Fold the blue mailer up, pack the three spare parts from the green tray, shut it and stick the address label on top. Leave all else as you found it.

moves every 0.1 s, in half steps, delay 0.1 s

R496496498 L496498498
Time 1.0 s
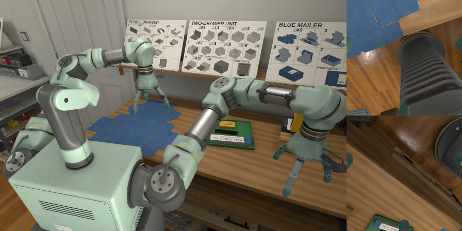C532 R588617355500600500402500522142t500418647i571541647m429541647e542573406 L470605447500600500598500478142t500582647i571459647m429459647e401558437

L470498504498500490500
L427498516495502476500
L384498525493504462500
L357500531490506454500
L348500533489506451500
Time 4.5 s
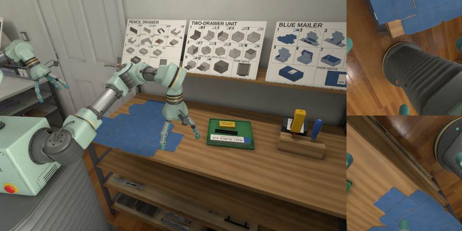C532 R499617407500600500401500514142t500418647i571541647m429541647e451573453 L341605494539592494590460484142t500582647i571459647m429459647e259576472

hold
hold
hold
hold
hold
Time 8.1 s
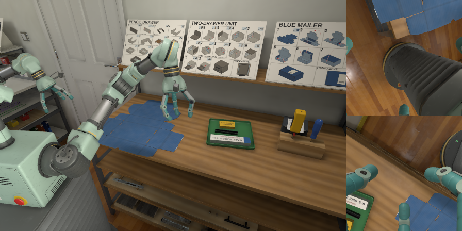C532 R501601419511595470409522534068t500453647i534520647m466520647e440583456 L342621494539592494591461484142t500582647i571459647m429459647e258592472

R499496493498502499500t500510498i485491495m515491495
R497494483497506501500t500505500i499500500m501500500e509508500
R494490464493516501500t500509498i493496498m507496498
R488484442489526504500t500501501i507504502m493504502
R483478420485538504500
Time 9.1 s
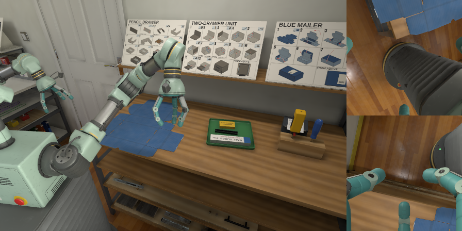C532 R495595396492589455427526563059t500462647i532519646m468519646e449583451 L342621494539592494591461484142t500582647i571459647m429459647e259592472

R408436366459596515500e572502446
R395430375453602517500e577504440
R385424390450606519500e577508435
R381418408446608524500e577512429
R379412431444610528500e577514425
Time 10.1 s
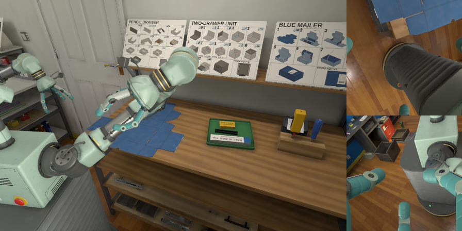C532 R454565367412542479519573566059t500462647i532519646m468519646e477585424 L342621494539592494591461484142t500582647i571459647m429459647e259592472

R466422542444592547500e553534420
R485430548448586549500e547534423
R504438550452578549500e541534426
R518448549457572547500e534530432
R526456544464562543500e529530439
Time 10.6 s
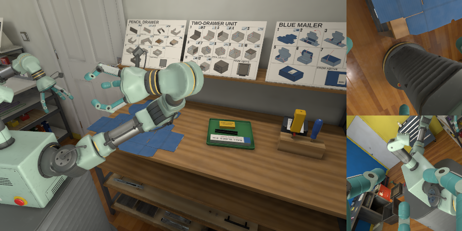C532 R449550377404513526519596522059t500462647i532519646m468519646e487591408 L342621494539592494591461484142t500582647i571459647m429459647e259592472

R530464537468554538500e524526445
R530472531474546534500e520524454
R529480524479536528500e515520465
R523486517486528522500
R516490509491518516500
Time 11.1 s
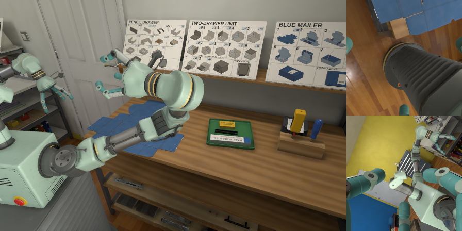C532 R455544384416499554498600500059t500462647i532519646m468519646e491595398 L342621494539592494591461484142t500582647i571459647m429459647e259592472

hold
hold
hold
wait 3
R495494496
R493494495
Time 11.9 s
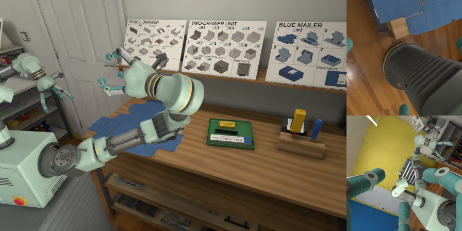C532 R457543386420496559493600497059t500462647i532519646m468519646e492597395 L342621494539592494591461484142t500582647i571459647m429459647e259592472

hold
hold
hold
R503506543498502495500e506530511 L532508523501488498500t500498500i498501500m502501500
R511516588497504492500e512558516 L563520545500478496500t500490500i491505500m509505500
R518526628494504489500e517582512 L593530567498468495500t500488500i490506500m510506500
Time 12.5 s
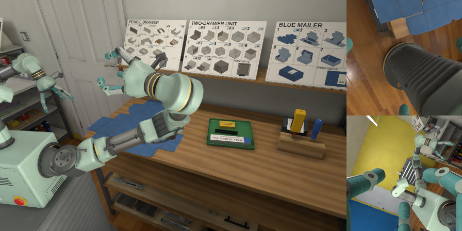C532 R457543386420496560493600497059t500462647i532519646m468519646e492596396 L342621494539592495591461484142t500582647i571459647m429459647e259592472

R521532640494506489500e516586507 L607536575498464495500t500489500i490506500m510506500
R519538640492506488500e512576503 L610536577499462493500t500492500i491505500m509505500
R517538634490506487500e506562511 L608534576500460491500t500494500i490506500m510506500
R515542629489506486500e502548516 L607534575500460489500t500495500i490506500m510506500
R516544627489506486500e500540520 L606534577499462488500t500495500i490506500m510506500
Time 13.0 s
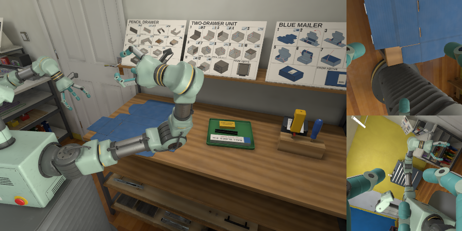C532 R461550412422505562500600493059t500462647i532519646m468519646e495611398 L362628508542591502590458505113t500566647i555468647m444468647e276596480

R517550625486508487500e498534523 L608534578499462488500t500494500i490506500m510506500
R517554621486508487500 L608534578499462488500t500492500i490506500m510506500
R515556616484508486500 L608534576499462488500t500491500i490506500m510506500
R513558613484508486500 L606534577499462488500t500491500i490506500m510506500
R513560609481508487500 L607534575498464486500t500491500i496502500m504502500
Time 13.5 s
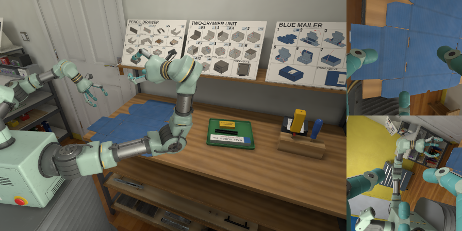C532 R466560436425517564508598483059t500462647i532519646m468519646e495617401 L383635524547588512583452528084t500556647i541477647m459477647e296601484

R512562606481510487500 L601534573498466486500t500492500i495502500m505502500
R512566602481510487500e496516520 L575524553499474488500t500489500i497502500m503502500
R512568597480510487500 L544514530t500497499i495503499m505503499
R512570593480512487500 Lt500488498i483510495m517510495
R509570589478512486500 Lt500498500i498501500m502501500
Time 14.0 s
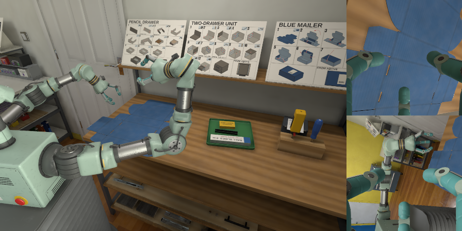C532 R469573457431531565514595471059t500462647i532519646m468519646e494621404 L401641536550585519572447545064t500542647i533481647m467481647e316606483

R509572585478512486500 Lt500489498i491505497m509505497
R511574584478514486500 Lt500501501i508495502m492495502
R511578579478514486500
R510580577478516486500
R508580571478516486500e490518528 Lt500501500
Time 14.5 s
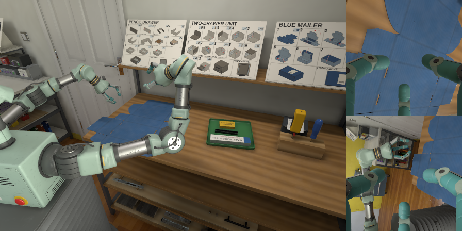C532 R472587474439546565519588456059t500462647i532519646m468519646e493622407 L402641537550584520571447546053t500537646i529483646m471483646e317606483

R507580569478516486500
R507582564479516484500
R506584562479518484500
R505586557479518484500
R505586553479520484500
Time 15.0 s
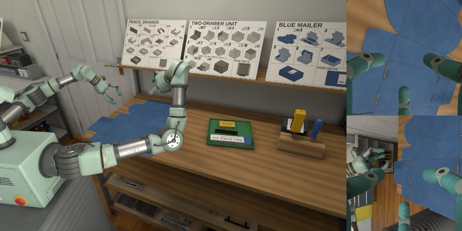C532 R475604487451561562522578441059t500462647i532519646m468519646e492625411 L402641537550584520571447546059t500538646i532481646m468481646e317606483

R506586551479520484500
R505588548479520484500
R505592544479522484500
R503598538477524483500e487530525
R503606534475528482500e486536522
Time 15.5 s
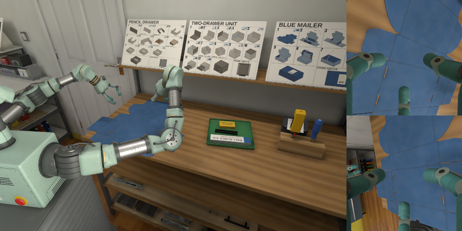C532 R477622497465574558520566428059t500462647i532519646m468519646e490629415 L402641537550584520571447546059t500538646i532481646m468481646e317606483

R500604529477528483500e487536520
R498580519481522487500e487530519
Re493518512
hold
hold
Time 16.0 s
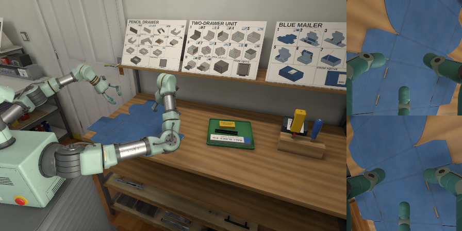C532 R478640503481584551514554417059t500462647i532519646m468519646e488635418 L402641537550584520571447546059t500538646i532481646m468481646e317606483

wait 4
R498496499 L495496496
L495494496
R497496501
hold
hold
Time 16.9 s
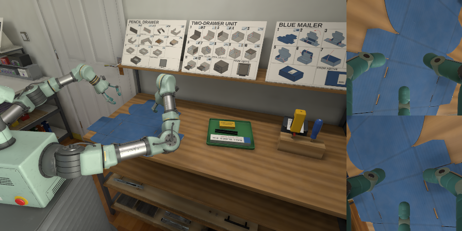C532 R478641503482584551513553416059t500462647i532519646m468519646e488635418 L402641537550584520571447546059t500538646i532481646m468481646e317606483

hold
hold
L496496500 B499499501
R496496500 L497496503 B496497503
R496496505500502500500 L496496509500502500500 B494494505
R496496505 L498496510 B491492506
